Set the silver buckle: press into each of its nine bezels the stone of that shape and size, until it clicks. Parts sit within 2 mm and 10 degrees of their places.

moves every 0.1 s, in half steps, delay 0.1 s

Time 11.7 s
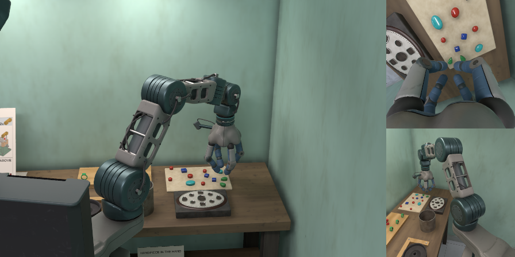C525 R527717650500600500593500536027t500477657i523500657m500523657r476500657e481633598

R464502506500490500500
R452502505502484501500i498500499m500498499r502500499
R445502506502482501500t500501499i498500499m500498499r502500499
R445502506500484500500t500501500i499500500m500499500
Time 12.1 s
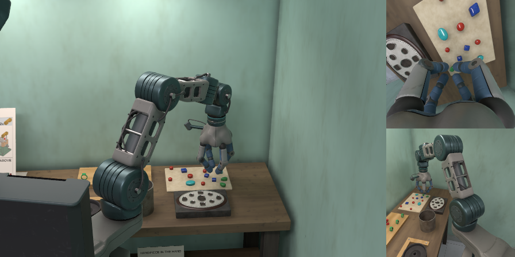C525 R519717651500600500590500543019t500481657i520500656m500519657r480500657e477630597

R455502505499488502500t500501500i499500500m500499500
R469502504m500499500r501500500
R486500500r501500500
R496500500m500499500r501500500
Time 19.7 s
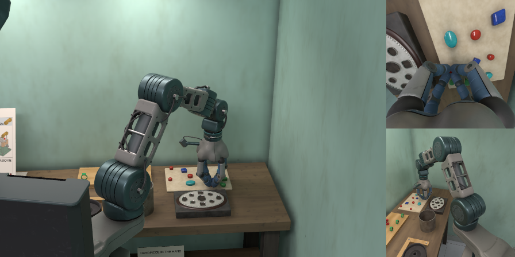C525 R518730650500600500581500559006t500488657i513500658m500513657r487500658e479632599

R480500497m500497499
R468500502
R464502508
R475502525
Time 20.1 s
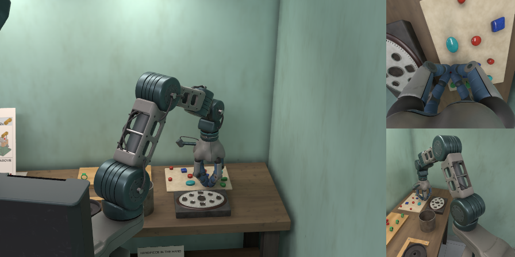C525 R514730650500600500581500559006t500488657i513500657m500513657r487500657e476631598

R487502537
R499502535
R503502525t500501500i498500499m500498499r502500499
R505500515i499500500m500499500r501500500
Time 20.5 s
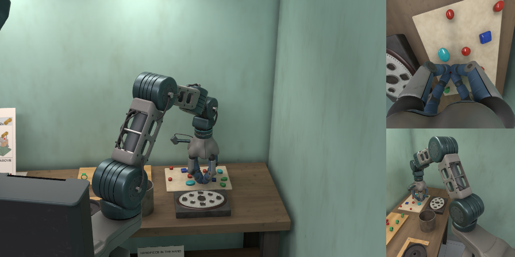C525 R510730655500600500581500559005t500488657i512500657m500512657r487500657e475632602

R503498507t500499500i501500500m500501500r499500500
R502498501t500497500i503500500m500504500r497500500
R501496498t500494500i506500500m500505500r494500500
R500484500t500494500m500505500
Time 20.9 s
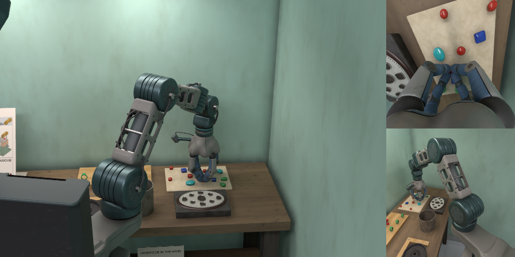C525 R511730657500600500581500559009t500486657i514500657m500514657r486500657e475633603

R500472500t500496500
R500456500m500502500
R500448500
R502452501
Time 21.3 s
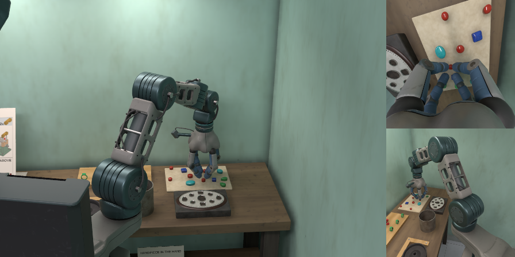C525 R511722657500600500581500559018t500481657i519500657m500518657r481500658e473631600

R500466500
R500482500
hold
hold
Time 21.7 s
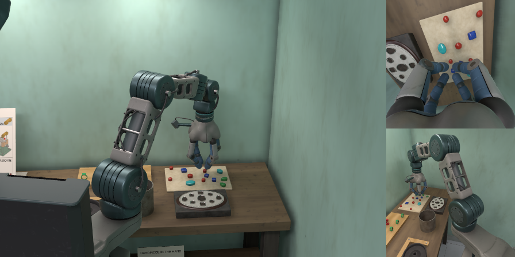C525 R511716657500600500581500559019t500481657i519500657m500519657r481500658e473630599

hold
R494500499500496500500t500491500i509500500m500509500r491500500
R487500494500494500500
R483500494500488500500
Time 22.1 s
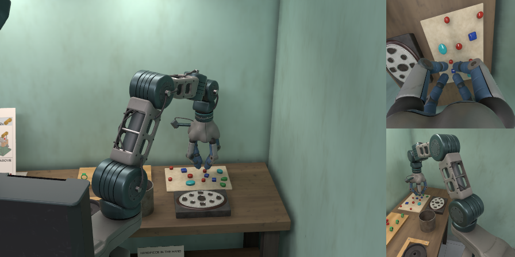C525 R510716657500600500580500560027t500477657i522500658m500522657r478500658e473630599

R483500494500482500500
R483500494500478500500
R482500491500474500500
R482500491500470500500
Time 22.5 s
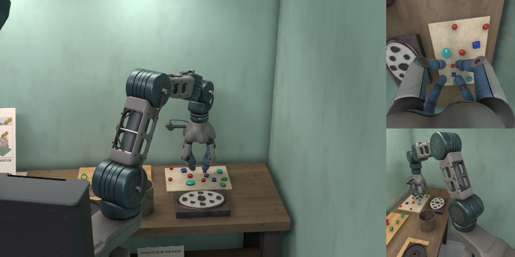C525 R506716655500600500569500572037t500472657i528500658m500528657r472500658e470627597

R481502493497470501500
R481500493497474501500
R482500491500478500500
R484500492500484500500
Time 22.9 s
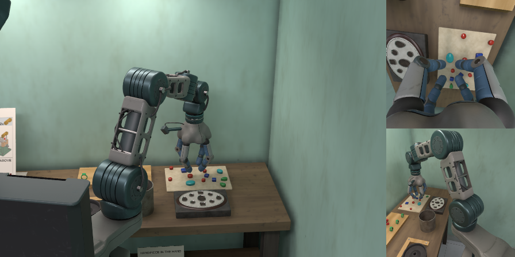C525 R502717654500600499555500584037t500472657i528500658m500528657r472500658e469627596

R485500493500492500500
R490500496500496500500
hold
hold
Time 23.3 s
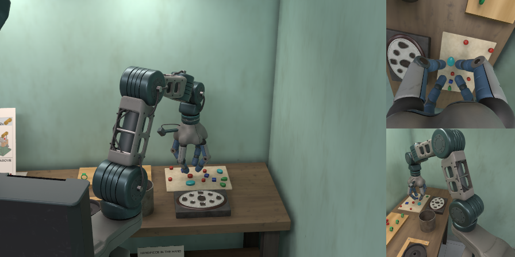C525 R500717653500600500549500587037t500472657i528500658m500528657r472500658e467625594

hold
R500512500
R499524502
R497538501502502501500
R498544499
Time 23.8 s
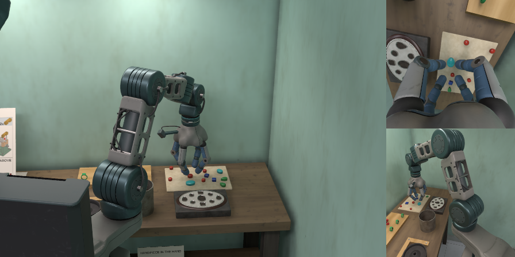C525 R500719653500600499550500587037t500472657i528500658m500528657r472500658e467626595

R501542498
R500536500
R500526500
R500518500
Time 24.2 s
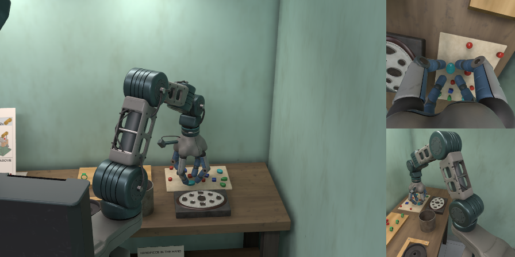C525 R499729653500600500550500586037t500472657i528500658m500528657r472500658e469628598

hold
R500502500
Rt500505500i495500500m500495500r505500500
hold
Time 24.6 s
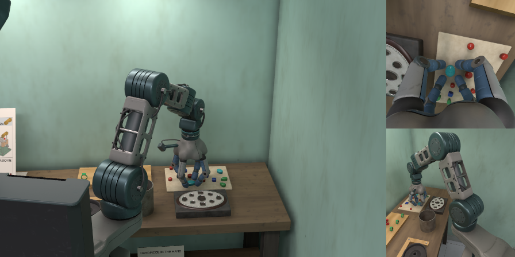C525 R500730653500600500550500586037t500472657i528500658m500528657r472500658e469628598

Rt500505500i495500500m500495500r505500500
Rt500505500i495500500m500495500r505500500
Rt500505500i495500500m500495500r505500500
Rt500505500i495500500m500495500r505500500
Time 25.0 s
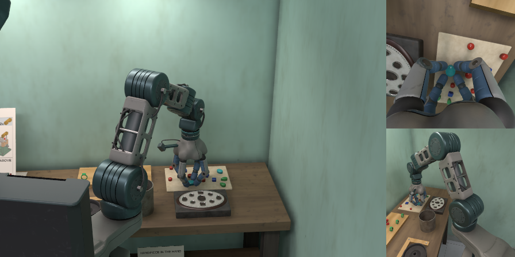C525 R499730653500600500550500586025t500478657i522500658m500522657r478500658e469628598

Rt500501499i498500499m500498499r502500499
Rt500502499i496500498m500497498r504500498
hold
Rt500501499
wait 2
R497500501499492502500
R493500500500484500500
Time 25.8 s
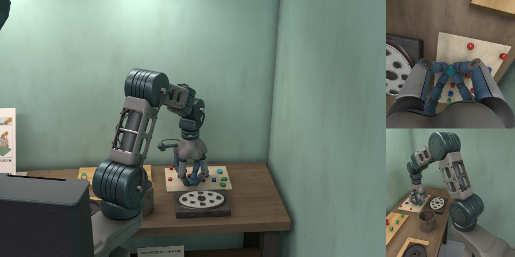C525 R499730653500600500550500586020t500481657i520500658m500520657r479500658e469628598

R488502500500474500500
R482502498500466500500t500501500i498500499
R480502497500462500500
R480502497500462500500
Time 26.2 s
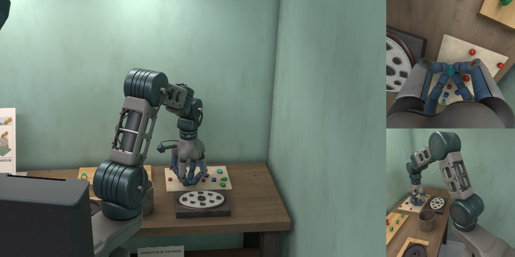C525 R497730653500600500534500594019t500481657i519500657m500519657r480500658e469628598

R481502500500462500500
R483502504500462500500
R486502510500462500500
R489502514500464500500
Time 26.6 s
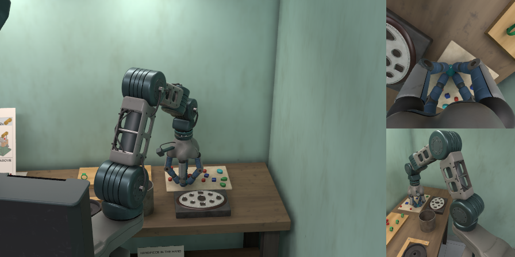C525 R493730653500600500503500600019t500481657i519500657m500519657r480500658e467627597

R494502517500470500500
R498500518500478500500r502500499
Ri499500500m500499500r501500500
R501500506t500499500i501500500m500501500r499500500
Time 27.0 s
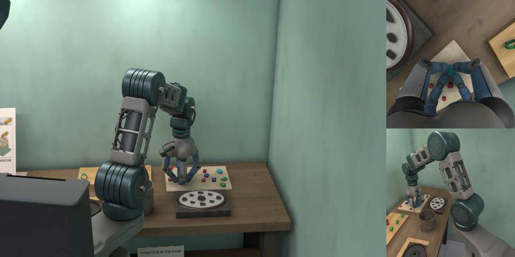C525 R492730656500600500484500599019t500481657i519500657m500519657r480500657e467628599

R499498502500500500500t500497500i504500500m500504500r496500500
R500494500t500494500i506500500m500506500r494500500
R500484500t500492500i508500500m500507500r493500500
R502472501
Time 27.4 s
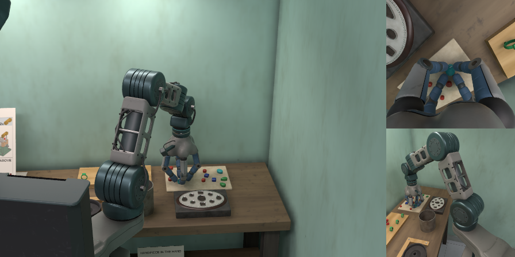C525 R492730656500600500483500599025t500478657i522500657m500522657r477500657e467628599

R502458501m500504501
R500448500
R500452500
R500466500
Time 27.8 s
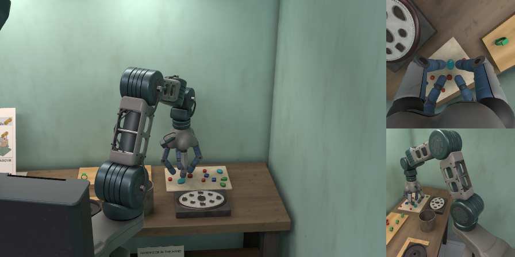C525 R492721656500600500483500599036t500472657i528500657m500527657r472500658e466626596

R500484500
hold
hold
hold
R497500508504498500500t500509500i496500500m500495500r505500500
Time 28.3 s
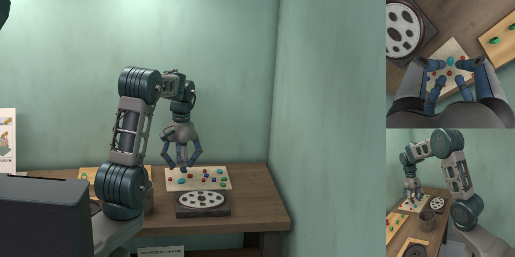C525 R492717656500600500483500599036t500472657i528500657m500528657r472500658e465625595

R493500515509494501500
R491500518509488501500t500504500m500495500r505500500
R492500521509482501500t500503500i496500500m500495500r505500500
R490500524510474499500i496500500m500496500r505500500
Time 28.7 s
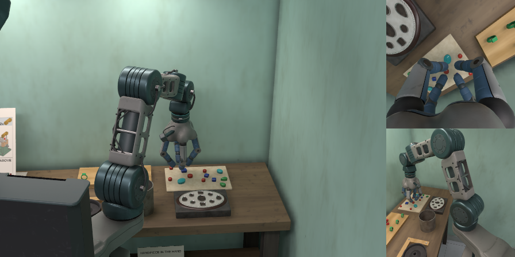C525 R491717659500600505479495598025t500480657i525500657m500523658r476500658e465625594

R489500526510470499500i496500500
R486500527508468498500i498500500m500497499r503500499
R487500529509466496500t500502499i498500499m500496498r503500498
R485502531510464495500t500500501i498500500m500499500r500500501
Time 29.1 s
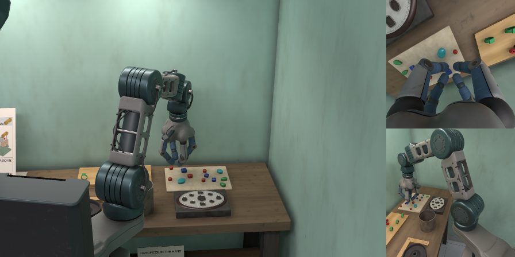C525 R489717664499599511459490590019t500481657i521500657m500519657r481500657e465625595

R487502532510464495500m500501501r499500501
R487500529509466496500t500499501i499500501
R488500528509468496500
R489500526508472495500
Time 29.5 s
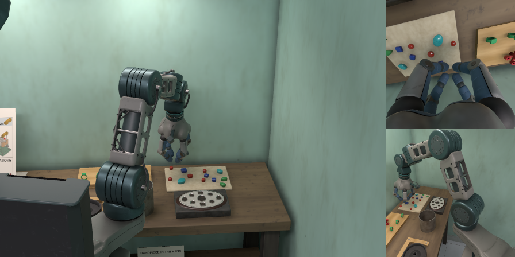C525 R486717671498598517436486576019t500481658i519500657m500519658r481500658e465626596

R490500524508478495500
R491500523504484498500
R491500518501490498500
hold
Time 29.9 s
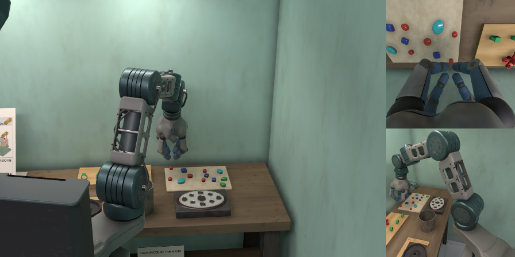C525 R484717677498598522424484563019t500481658i519500658m500519658r481500658e465627598

R498500503
hold
hold
R500512500
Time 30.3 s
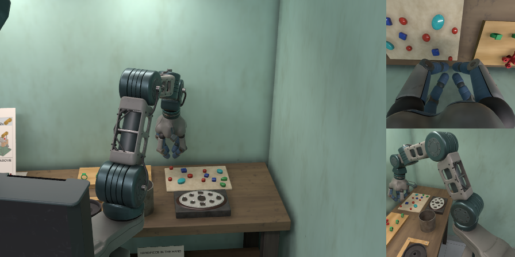C525 R483717678498598522423485561019t500481658i519500658m500519658r481500658e465628600

R500524500
R500534500
R500540500
R500538500
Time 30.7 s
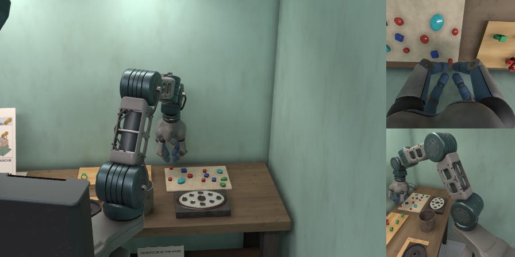C525 R483721678498598521423485561019t500481658i519500658m500519658r481500658e465629601

R500532500
R499524497
R500516500501500498500
R500508500
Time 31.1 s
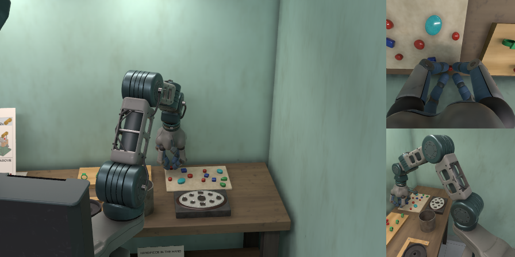C525 R483729678498598522423485561019t500481658i519500658m500519658r481500658e466631603

hold
hold
Rt500504500i496500500m500495500r504500500
Rt500503498i496500498m500496498r504500498
R500500500t500504500i496500500m500496500r504500500
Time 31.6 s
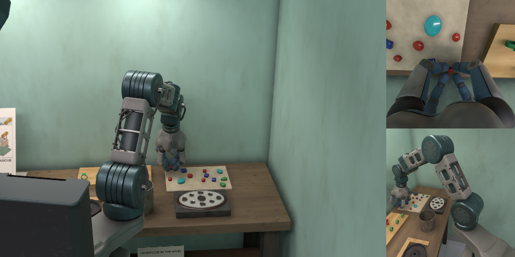C525 R483730678498598522423485561018t500482658i518500658m500519658r481500658e466631604

Rt500502499i497500499m500497499r503500499
Rt500501501i499500501m500499501r501500501
Rt500501499i497500499m500497499r503500499
Rt500500501i500500501m500500501r500500501
R501500498
R503500495m500501500r499500500
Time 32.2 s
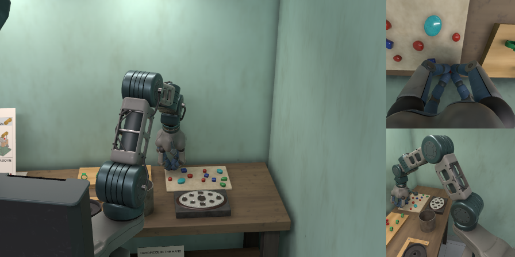C525 R483730678498598522423485561009t500486657i514500657m500514657r486500657e466631604

R505502489497500501500
R506502483491500499500
R506502478485500498500
R504502474482500498500t500500499
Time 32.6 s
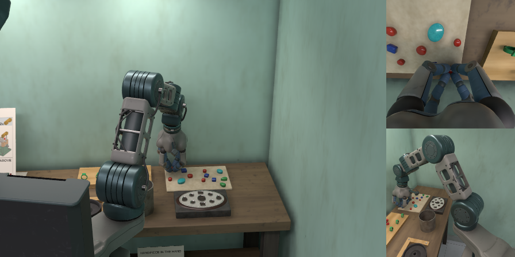C525 R484730675499598518422488562009t500486658i514500658m500514657r486500657e466631603

R505502473479500499500
R509502475479500499500
R513502475480500497500
R518502478m500500501r500500501
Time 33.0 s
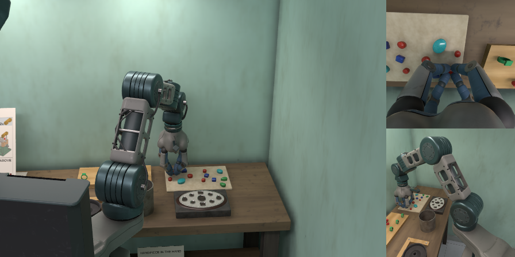C525 R485730669500600504422497563010t500486657i514500658m500514657r485500657e466632606

R522502480496500500500t500500501
R523500486
R519500493t500495500i505500499m500504500r496500500
R511500497i506500499m500505499r495500499
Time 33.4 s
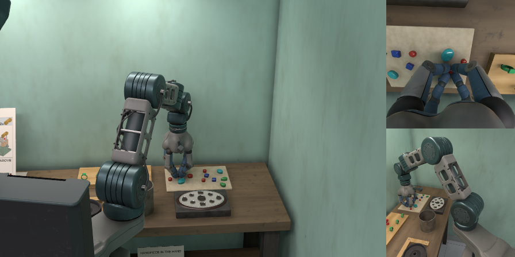C525 R490730666500600500422500563010t500486658i515500658m500515658r485500658e468632605

R503498499i504500499m500505499r496500499
R500494500i502500500m500502499
R499492502
R500482500
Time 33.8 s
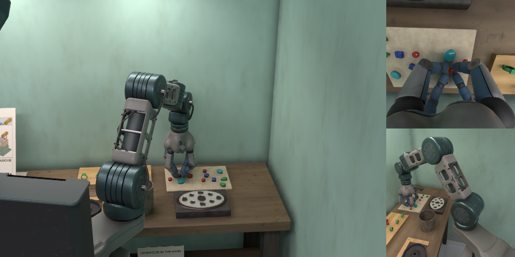C525 R491729665500600500422500563020t500481657i519500657m500519657r481500657e468632605

R500472500
R500458500
R500450500
R500454500
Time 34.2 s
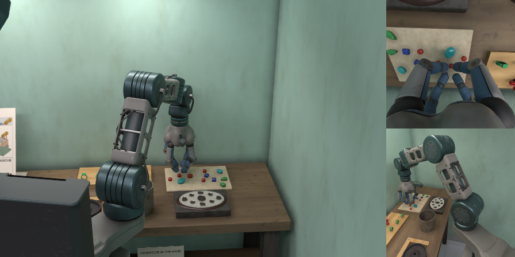C525 R491723665500600500422500563019t500481657i519500657m500519657r481500657e467631603

R500466500
R500484500
hold
hold
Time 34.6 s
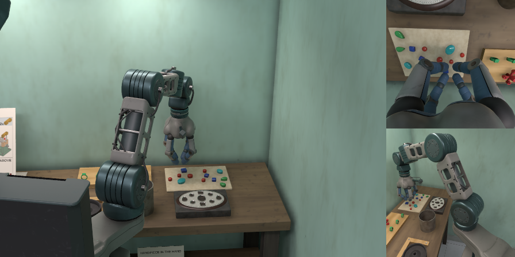C525 R491717665500600500422500563020t500481657i519500657m500519657r481500657e467629601

R500500500m500500501r499500501
Rt500489504i514500505m500510504r486500505
Rt500465508i543500508m500534508r457500508
Rt500448505i582500495m500558504r418500494
Rt500444498i582500484m500563497r419500484
Rt500457493i565500475m500546493r436500475
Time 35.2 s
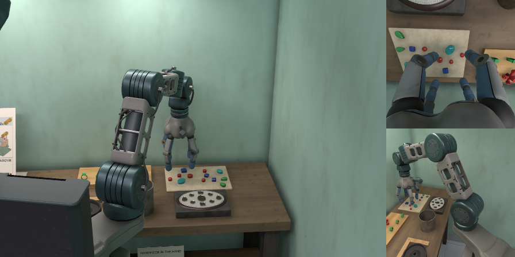C525 R491717665500600500422500563100t500440665i573500664m500558665r426500664e467629601

hold
Ri516500488r483500488
Ri508500493r492500493
R498500499t500505499i504500496m500496499
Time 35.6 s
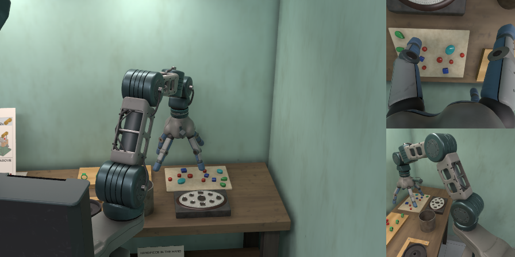C525 R491717665500600500422500563160t500407658i621500641m500592658r379500641e467629601

R493504496500502500500t500512499m500489499
R488510493500506500500
R486514489501510498500t500511500m500489500
R484516488501514498500t500512500m500488500
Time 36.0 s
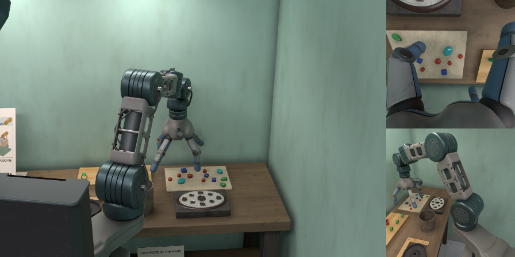C525 R489719664501600500425500566143t500419657i624500638m500581657r376500638e465628600

R482516487503520499500t500512500m500488500
R481518486503524499500t500512500m500488500
R483518485501522498500t500512500m500488500
R484516488501518498500t500512500m500488500e495496490
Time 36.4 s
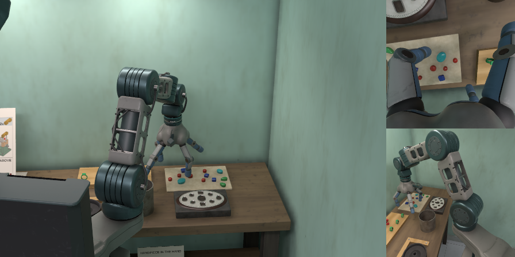C525 R485722661502600502435500576117t500433657i624500638m500569658r376500638e464627598

R484514488501512498500t500512500m500488500
R487512487500508500500t500512500m500488500
R492508495t500512500m500488500
Rt500512491m500488499
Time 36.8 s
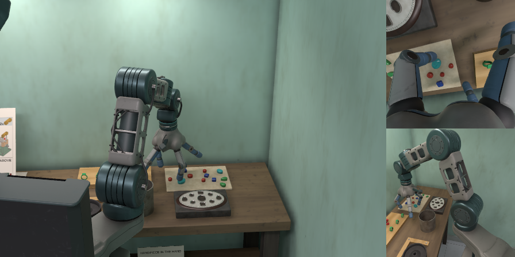C525 R482725659502600502442500581088t500448658i624500638m500555658r376500638e462626597

Rt500512481m500488490
Rt500513472m500488481
Rt500511479m500487472
Rt500511488m500488478
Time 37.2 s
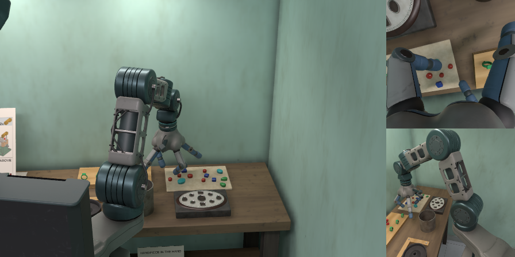C525 R482725659502600502441500581056t500465635i624500638m500540646r376500638e462626597

Rt500510496m500489486
Rt500512499m500490495
Rt500505499m500489498
Rt500505500m500494499
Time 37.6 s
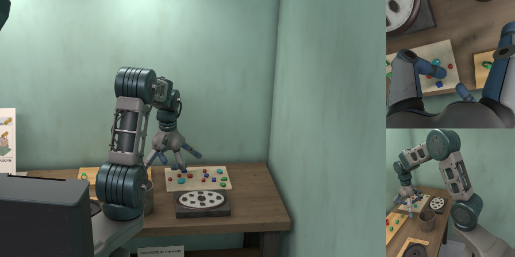C525 R482725659502600502441500581027t500479628i624500638m500525628r376500638e462626597

Rm500495500
Rt500501500i500500501m500499500
Rt500501499i497500503m500498499r502500502
Ri499500501m500499499r501500500
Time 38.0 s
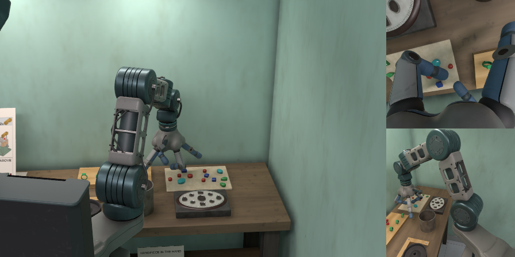C525 R482725659502600502441500581021t500481627i624500638m500521628r376500638e462626597

Ri497500503r502500502
Rt500501500i496500503r502500502
Ri496500504r503500502
Rr502500502
Rt500500501i504500496r497500497
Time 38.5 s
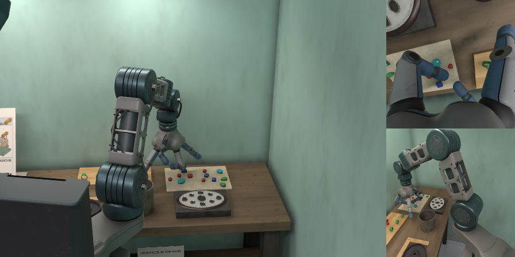C525 R482725659502600502441500581019t500482627i619500642m500520627r379500641e462626597

R500510500t500501500i502500498m500498499r499500499
R500524500t500501499i499500500m500497498r503500503
R501536498t500502498i495500504r507500506
R501542498501500498500t500499501i503500497m500499502r497500498
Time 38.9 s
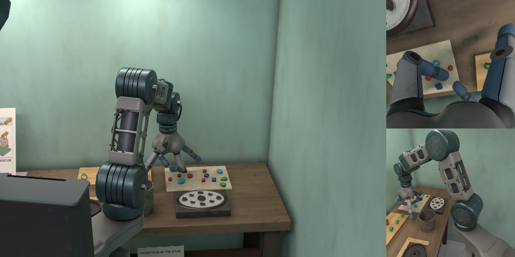C525 R482728659502600502441500581017t500483627i620500642m500518626r380500641e462627598

R502540501i505500496m500500502
R500534500
R500526500
R500518500
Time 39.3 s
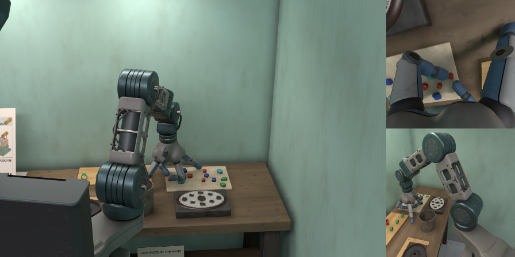C525 R482736659503600502441500581017t500482628i624500638m500518627r377500639e463629601

Ri501500499
Ri501500499
Rt500505500i499500501m500495500
R500504500i498500502
Rt500505500m500495500
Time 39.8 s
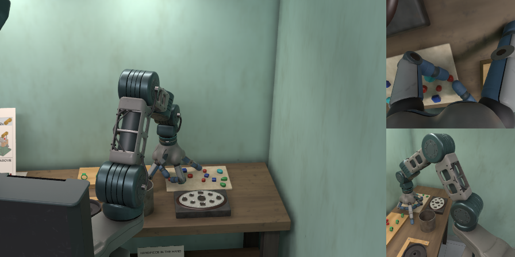C525 R482738659503600502441500581011t500485628i626500636m500515627r375500637e464629602

Rt500505500m500495500
Rt500501499m500499499
Rt500501498i496500504m500498498r503500502
Rt500501497i493500507m500497496r506500506
Rt500502498
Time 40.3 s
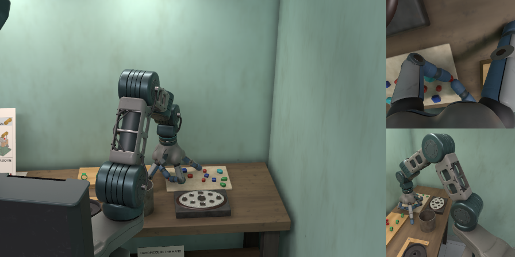C525 R482738659503600502441500581007t500487627i626500636m500513627r375500637e464629602

Rm500497498
Ri493500507r507500506
Rr508500506
R500504500
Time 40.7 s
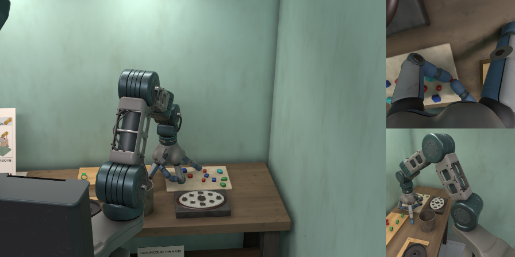C525 R482737659503600502441500581006t500488627i624500638m500512627r376500638e464629602

R500496500i493500507m500498499r507500506
R501484498t500501500
R503466495500500500500i492500506r507500505
R511452490i495500504r507500505
